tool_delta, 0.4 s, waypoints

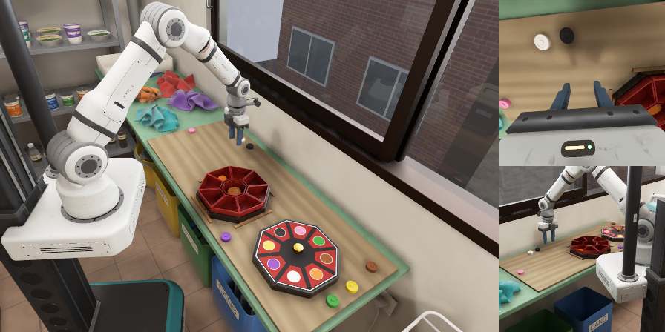R -14 683 1072, -1 100 -1, 54 0 -84, 45. Base. Camera 1601, 4 61 79, 100 -6 0

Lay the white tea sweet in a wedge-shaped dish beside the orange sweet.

R585419534500500500500
